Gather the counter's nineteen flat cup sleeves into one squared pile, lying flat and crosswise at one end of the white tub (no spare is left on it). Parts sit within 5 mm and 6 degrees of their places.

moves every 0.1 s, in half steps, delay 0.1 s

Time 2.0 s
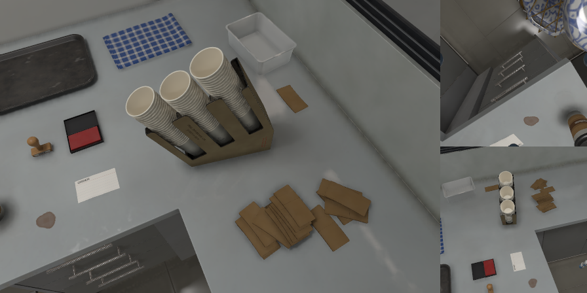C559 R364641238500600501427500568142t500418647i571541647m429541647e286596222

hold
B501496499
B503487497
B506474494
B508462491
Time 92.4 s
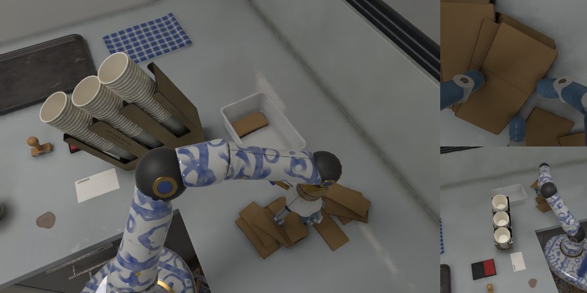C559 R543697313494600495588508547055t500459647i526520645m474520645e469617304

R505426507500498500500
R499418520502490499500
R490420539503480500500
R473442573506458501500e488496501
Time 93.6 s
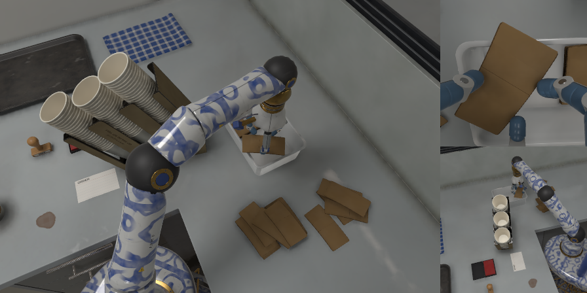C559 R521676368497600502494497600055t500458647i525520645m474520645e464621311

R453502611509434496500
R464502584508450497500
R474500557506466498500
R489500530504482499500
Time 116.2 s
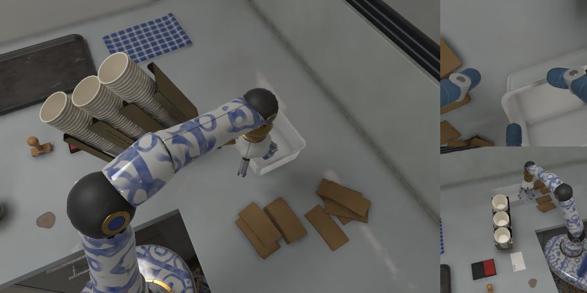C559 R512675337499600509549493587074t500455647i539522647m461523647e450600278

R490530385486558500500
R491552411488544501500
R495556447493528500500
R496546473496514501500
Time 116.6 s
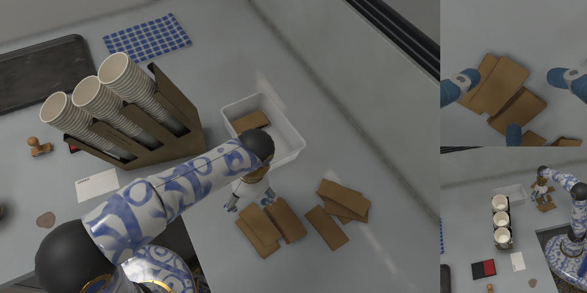C559 R510683315500600501578500562074t500455647i539522647m461523647e450597264

R499528488497506500500
hold
hold
hold
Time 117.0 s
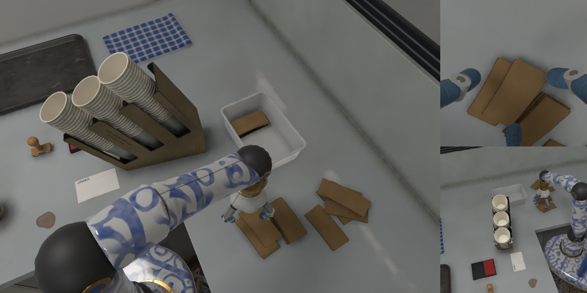C559 R509688313500600500581500559074t500455647i539522647m461523647e450597265

R520516498t500497500i502502500m498501500
R541534493t500495500i504503500m496502500
R557550491
R560556487t500497500
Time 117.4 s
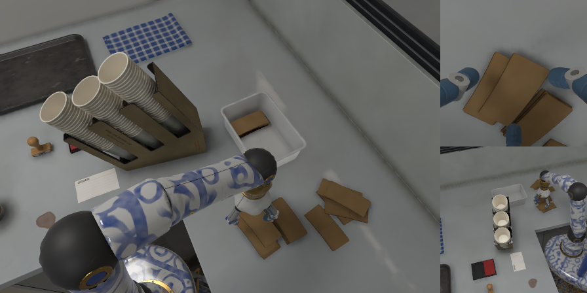C559 R515692312500600500581500559080t500452647i542524647m459524647e451599276

R542552490
R519542496502498499500
R504522499
hold
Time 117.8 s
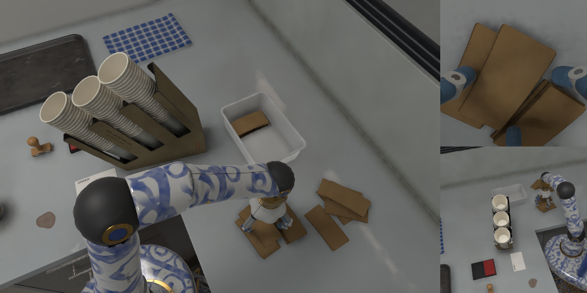C559 R522702311500600500580500560084t500450647i543525647m457525647e455603284

hold
hold
hold
R500500500t500506500i495497500m505497500
R500502500t500511500i490494500m510494500
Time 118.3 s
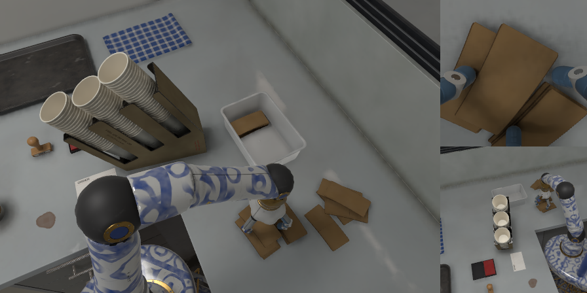C559 R522702311500600500580500560083t500450647i543525647m457525647e455602284

Rt500512500i490494500m510494500
Rt500502500i498499500m502499500
Rt500503499i496497499m506496499
Rt500506498i491494497m510493497
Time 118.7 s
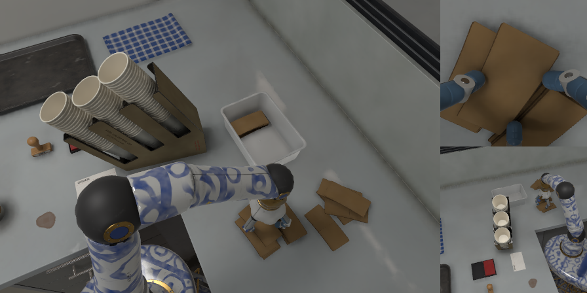C559 R522702311500600500580500560066t500459647i535521647m464522647e455602284

Rt500509498i489493497m513492497
Rm510492497
hold
hold
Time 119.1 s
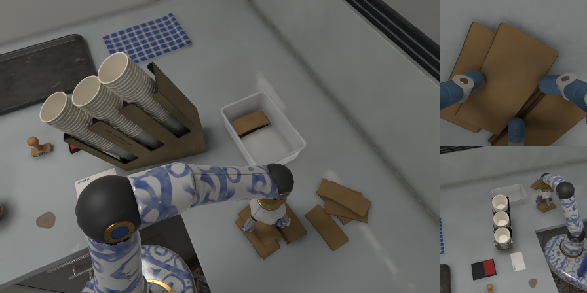C559 R522703311500600500580500560058t500459646i529520645m472521645e455602284

Rm505493498
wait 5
R500480500
R500456500
R499434498
R500424503
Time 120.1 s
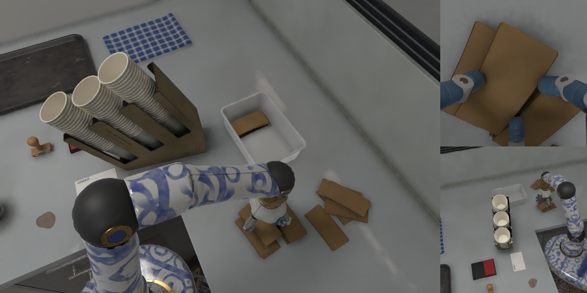C559 R522697311500600501580500560058t500458646i528520645m472520645e454601279

R499420513498494501500
R497420531500484500500
R492436569501466502500e496506525
R486458602503446500500e501518558
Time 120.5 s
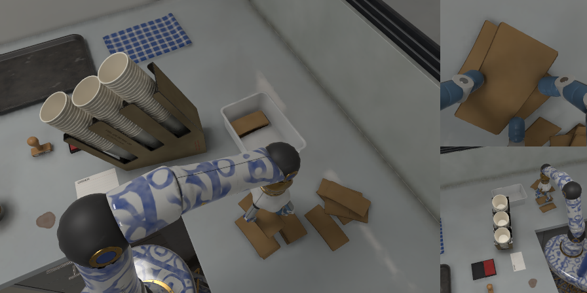C559 R522680315500600501575499566058t500458646i528520645m472520645e453600277

R484482631503434500500
R483496639506428501500
R482502642506426501500
R481502643504426499500
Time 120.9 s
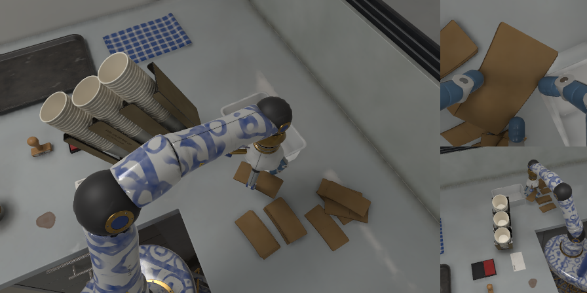C559 R518676342499600503537498593058t500458646i528520645m472520645e455607293

R481502643506426498500
R481504640509426499500
R483504632509432499500
R485502621506438498500
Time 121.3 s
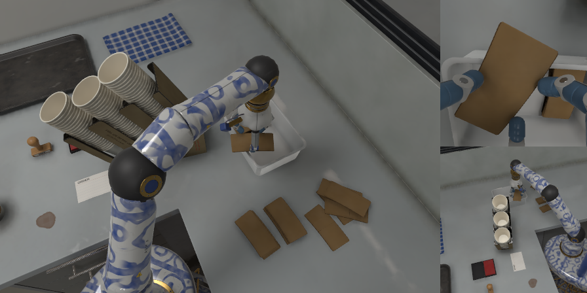C559 R514676370498600505486495599057t500458646i527520645m473520645e462619309

R490502593506452498500
R493504563506468498500
R497502531504482499500
R499502513
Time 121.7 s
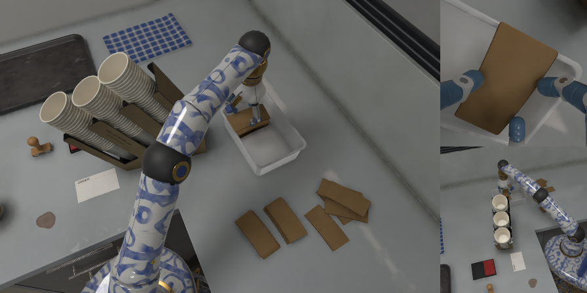C559 R512676387498600507457493590057t500458646i527520645m473520645e469630317

hold
hold
R514508512509500506500
R526522526517500510500
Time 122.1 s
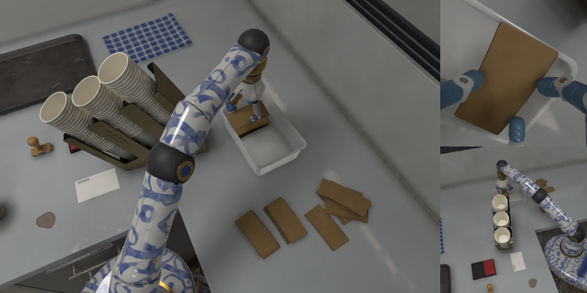C559 R512677388497600508455492589057t500458646i527520645m473520645e471631317

R525550532516500508500
R511570529511500505500
R501572522505500504500
R499560513
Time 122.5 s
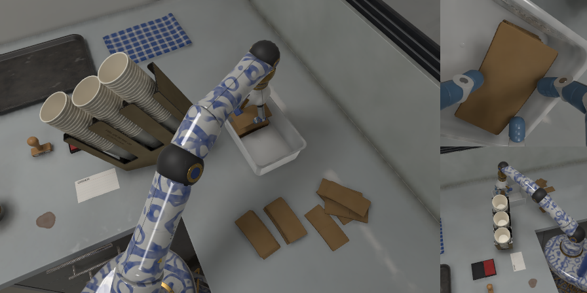C559 R516688395492598517456481588056t500458646i527519645m473520645e474635319

R497542507e487504509
R496526505e486502508
R497512502502500499500e492498503
hold
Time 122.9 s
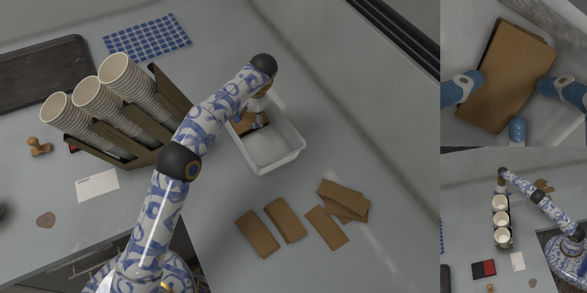C559 R515696396491598517456481588056t500458646i527519645m473520645e472636320

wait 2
Rm504494498
Rt500506499i501497500m500496500
Rt500501500i507501501m493500501
Rt500497500i512503501m489503501
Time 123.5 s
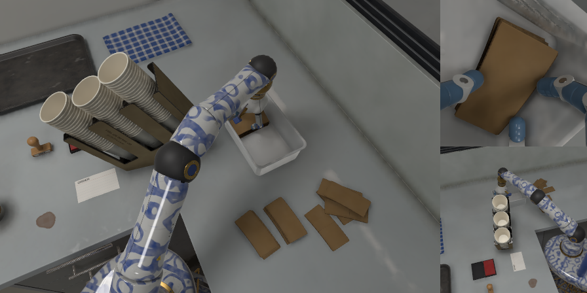C559 R515696396491598518456480588058t500458646i528520645m472520645e472635320

Rt500496500i512503501m488503501
hold
Rm497501500
hold
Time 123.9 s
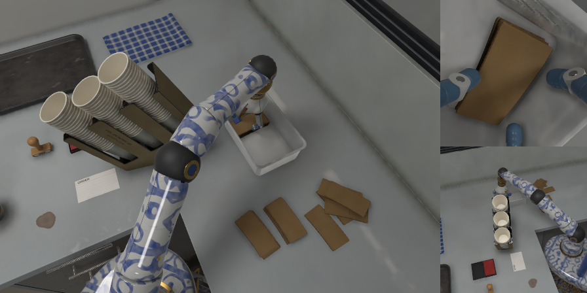C559 R515696396491598518456480588075t500454646i539523646m461523646e472635320

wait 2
R503478498
R505452494
R506420484503502498500
R505402469505508497500
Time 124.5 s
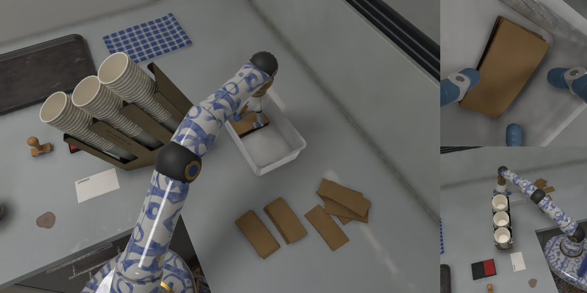C559 R516689395492598518456480588075t500454646i539523646m461523646e473633318

R499416430500526500500
R493444393493546505500
R486474368489558508500
R483492361487564509500
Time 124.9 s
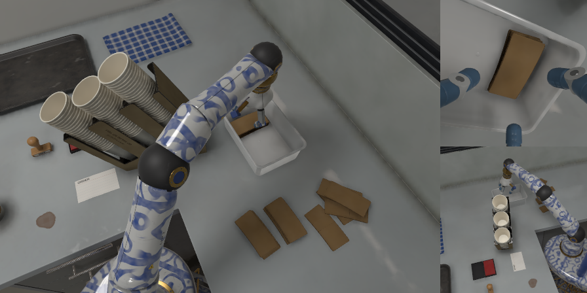C559 R516674379495598519478480595075t500454646i540523646m461523646e463615304

R482504359486566508500e444434420
R480504357485568506500
R482504359485568506500
R482504359485568506500
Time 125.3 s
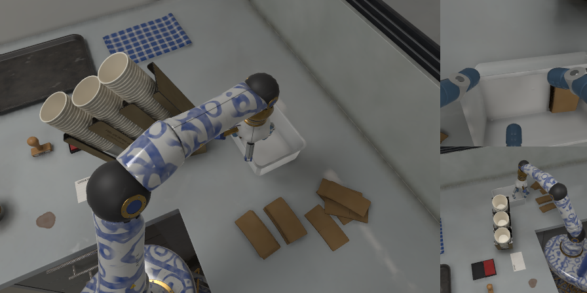C559 R512675350498599513525488596075t500454646i540523646m461523646e453602285

R482506359483568504500
R482512363484566502500
R485534378486560500500
R487552399488550501500
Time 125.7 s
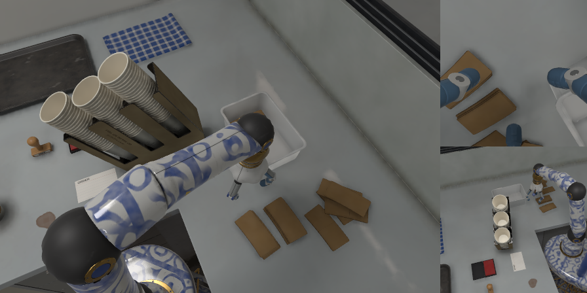C559 R509677321499600505567497574075t500454646i540523646m461523646e450597262

R491552431493534500500
R495540455494522499500
R497522478
R498508494
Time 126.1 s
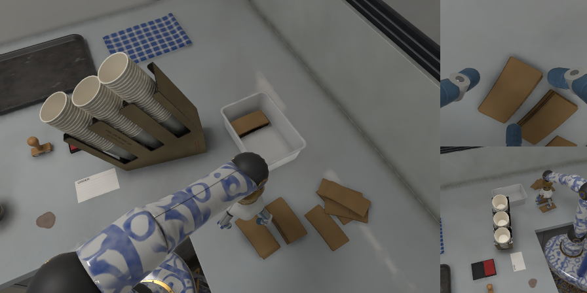C559 R507687307500600501582500557075t500454646i540523646m461523646e451596255

hold
hold
R519518496t500496500i504502500m496502500
R541538493498502501500
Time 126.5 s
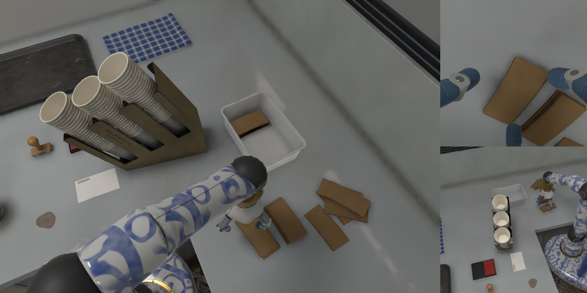C559 R507687307500600500582500557076t500454646i540523646m461523646e451596257

R556554490
R559560490498500501500
R542554490t500499500
R521542495
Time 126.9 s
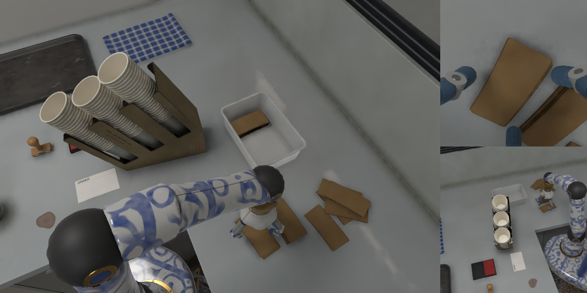C559 R518699305498600499582502557083t500451646i543525646m457525646e454600276

R503522498
R500508500
hold
hold
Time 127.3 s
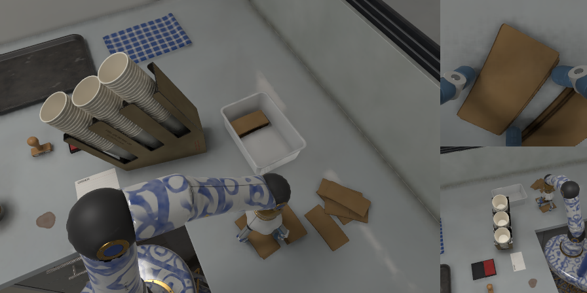C559 R519703305499600499582501557084t500450646i543525646m457525646e455600278

Rt500503500i497499500m502498500
R500502500t500508500i492496500m507496500
Rt500512500i489494500m510494500
Rt500512500i490494500m510494500
Rt500503500i495497500m504498500
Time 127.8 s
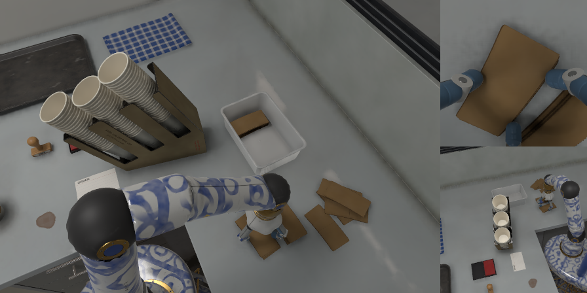C559 R519703305499600499582501557066t500460647i535521646m465521647e455600278

Rt500507498i491494498m509495498
Rt500511497i486491496m513492496
Rt500512497i486491496m513491496
hold
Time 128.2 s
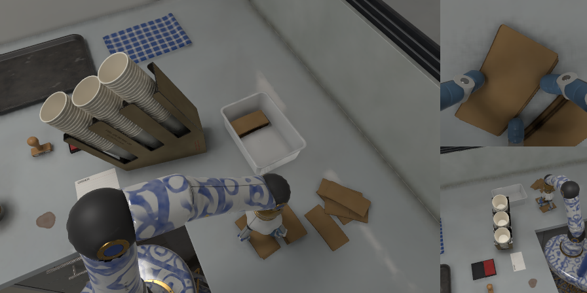C559 R519703305499600499582501557056t500459647i527520645m473520645e455600278

Ri494492498m506492498
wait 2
R500480500
R500458500
R500440500
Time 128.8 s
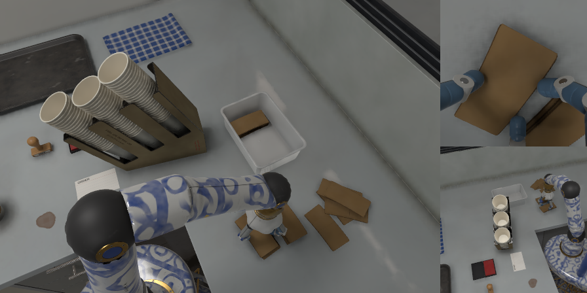C559 R519699305499600499582501557055t500459647i526520645m474520645e454599275

R501430502
R500424507500496500500
R499422520500490500500
R497432551501476502500
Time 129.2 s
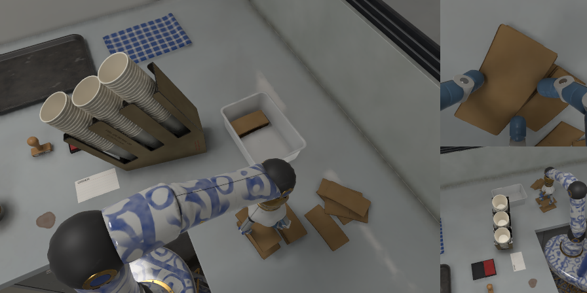C559 R519684306499600500580501559055t500459647i526520645m474520645e452598268

R493448583501460502500
R491472612503446500500e500518573
R489490627506438501500
R489500635506434501500
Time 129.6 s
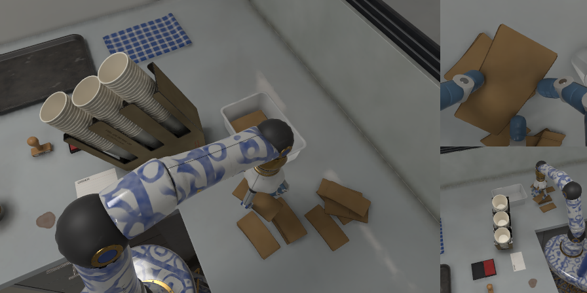C559 R518676327499600501555500583055t500459647i526520645m475520645e453601280

R489502635506432501500
R488502636506432498500
R488502636506434498500
R488502636507434500500
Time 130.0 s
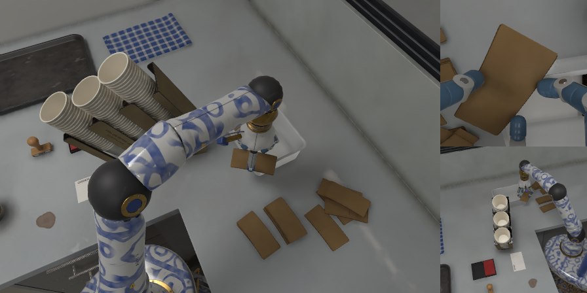C559 R515676355499600503511497599055t500459647i526520645m475520645e457609297

R490504632509434499500
R490504622508438497500
R491502609508446497500
R494504585506458498500
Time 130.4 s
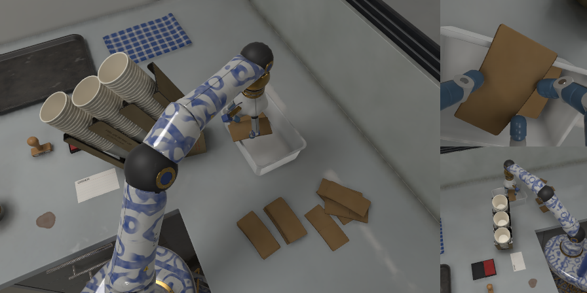C559 R513676380498600506468494594055t500459647i525520645m475520645e465623312

R495504559504472499500
R497502531504486499500
R500502510503494500500
R500500500
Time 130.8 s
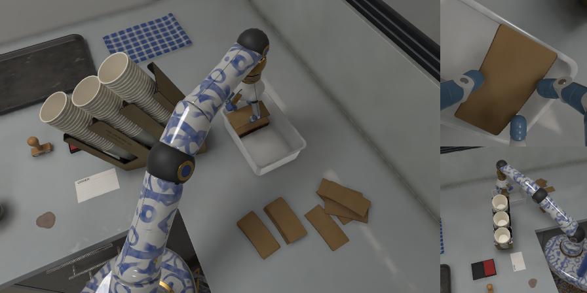C559 R512677388498600507455492589055t500459647i525520645m475520645e469630317

hold
hold
R512510514508500504500
R522522528515500507500
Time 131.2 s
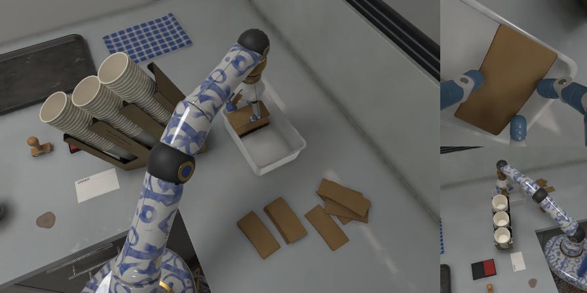C559 R513677389497600509455490589055t500459647i525520645m475520645e471631317

R522548531515500507500
R511566526511500505500
R501568519507500503500
R498558514e488508514
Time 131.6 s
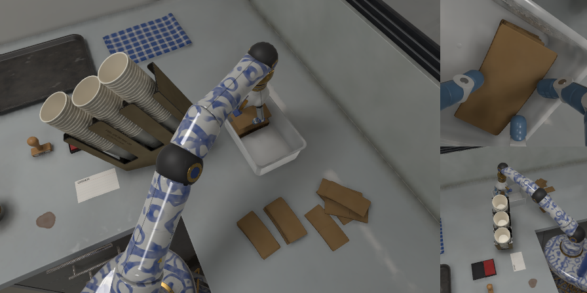C559 R516689395493598517456482588055t500459647i525520645m475520645e473634318

R496540508e491506511
R496526505e493504507
Re500502503
R500502500500500500500
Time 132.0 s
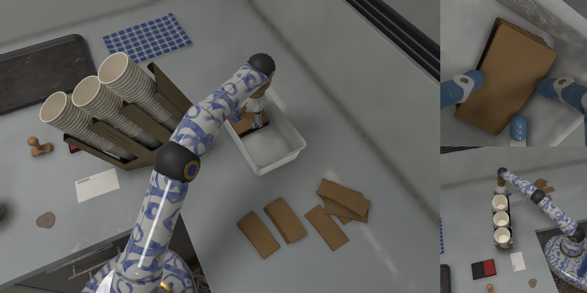C559 R515695396493598517456481588055t500459647i525520645m475520645e471635320

hold
R500500500
Ri495493498m504494498
Rt500509498i499496499m500496499
Rt500501500i507500501m493501501
Rt500496500i513504501m487504501
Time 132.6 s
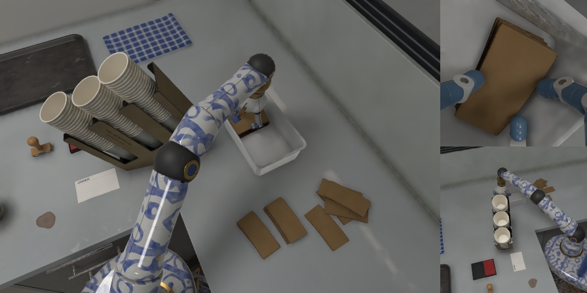C559 R515695396493598517456481588056t500459647i526521645m474521645e472635320

Ri514504502m486504502
Rt500496500i509502501m490501501
Rm496499500
Rm499499500
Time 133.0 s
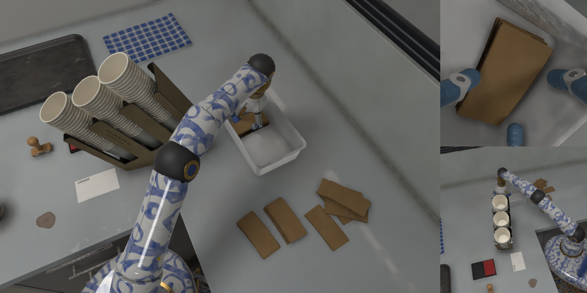C559 R515695396493598517456481588075t500455647i539523647m461523647e472635320

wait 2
R503478498
R505452494502500499500
R507420483505504497500
R505402465506510498500
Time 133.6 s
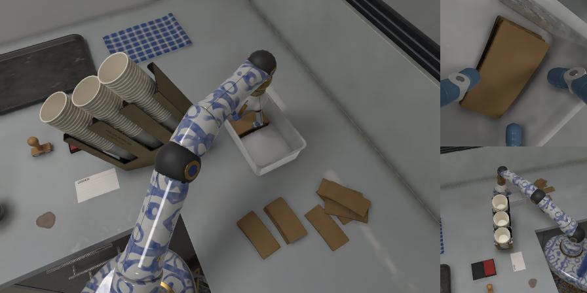C559 R516689395493598518456481588075t500454647i539523647m461523647e472633318

R500416427501528502500
R493450390495546506500
R486478366489560508500
R483494358487566509500
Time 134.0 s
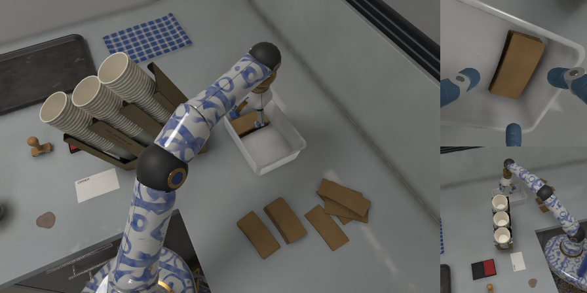C559 R516674378496598519479480596075t500454647i540523647m461523647e462614303

R483504358484568509500
R482504356484568509500e454448417
R483504358485568506500
R484506359483568504500
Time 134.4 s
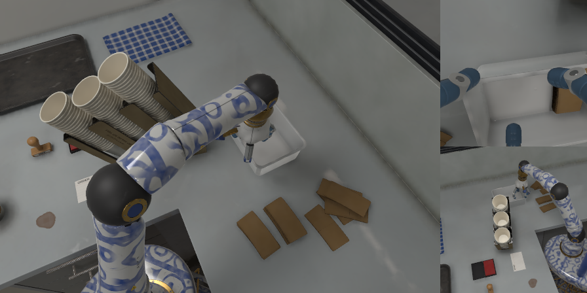C559 R512675349498599513527489596075t500454647i540523647m461523647e453602284

R486510358485570503500
R485516364485568503500
R486540380487558502500
R489562405488546501500
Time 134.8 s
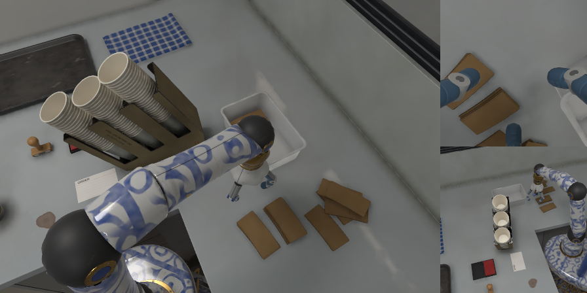C559 R509678320499600505569497572075t500454647i540523647m461523647e450597262

R493562434492532499500
R496544459494520499500
R496524481
hold
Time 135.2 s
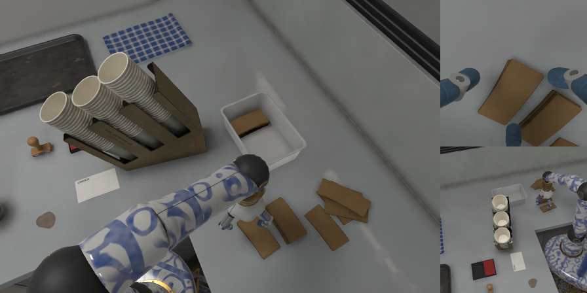C559 R508689307500600500582500557075t500454647i540523647m461523647e451597257

hold
hold
R521516495t500495500i504502500m496502500
R543532492498502501500
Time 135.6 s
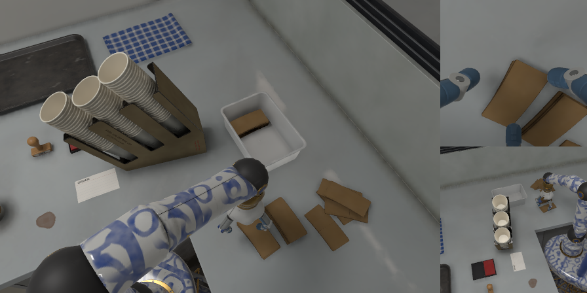C559 R508690307500600500582500557076t500454647i540523647m461523647e451597259

R558546489500502503500t500497500
R561552489t500499500
R544550489500500500500
R519540496
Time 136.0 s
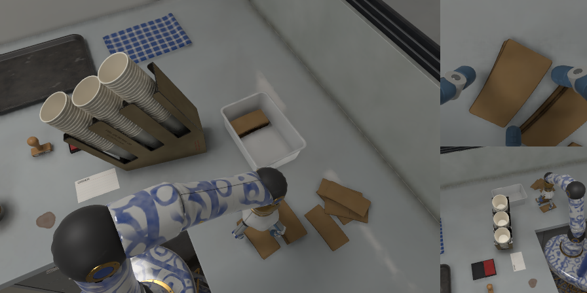C559 R519700305498600500583502556083t500450647i543525647m457525647e455600277

R503522498
hold
hold
hold
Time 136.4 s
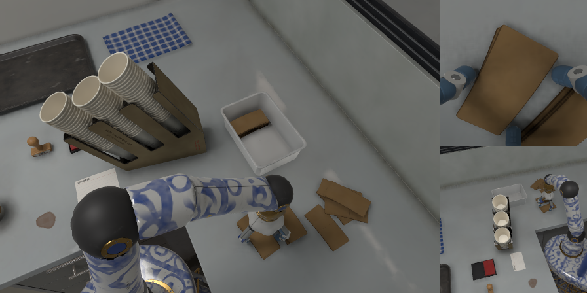C559 R521704304498600499583502556084t500450647i543525647m457525647e456601278

R500500500t500506500i495497500m505497500
R500502500t500511500i490495500m510495500
Rt500512500i490494500m510494500
Rt500501500i498499500m502499500
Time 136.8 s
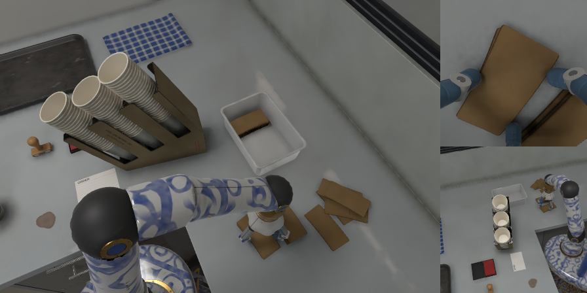C559 R521704304499600499583501556066t500460647i536521647m464521647e456601279

Rt500505499i493496498m508495498
Rt500511497i487492496m514492496
Rt500513497i485491496m515491496
hold
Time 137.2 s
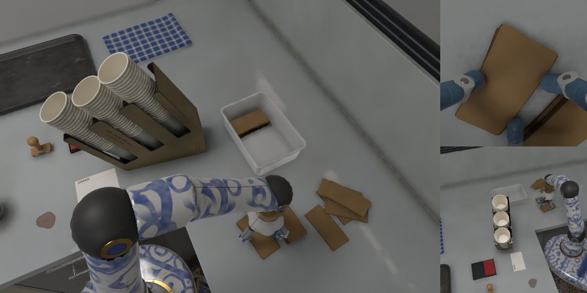C559 R521704304499600499583502556057t500459647i527520645m473521645e456601279

hold
R500480500
R501458504
R499430516500492500500
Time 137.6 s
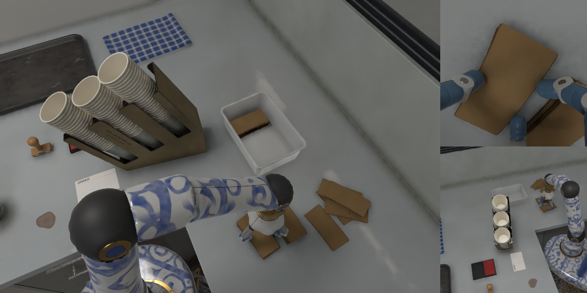C559 R521700305499600500583501556054t500458647i525520645m475520645e455600276

R499410533500484500500
R496402557503472500500
R492408579503462500500
R489434603503450500500
